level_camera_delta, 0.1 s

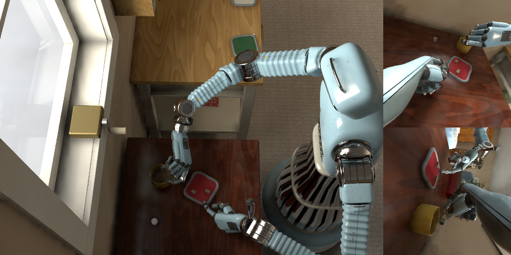R -129 1586 564, -75 57 -33, 42 3 -91, 16, tips 17 60 129, 17 113 128, 7 70 79, -9 63 69, -21 61 60. L 76 1615 462, 24 58 78, 89 -45 6, 0, tips 34 -119 85, 32 -167 127, 6 -63 69, -9 -58 63, -21 -58 57. Camera 2424, -3 90 43, 100 3 0

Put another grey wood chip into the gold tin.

R534502490498483502494t500506499i500500500m500499502r500500502l501500501 L500503500500500498500t500500500i497499499m500500500r500500500l501500500
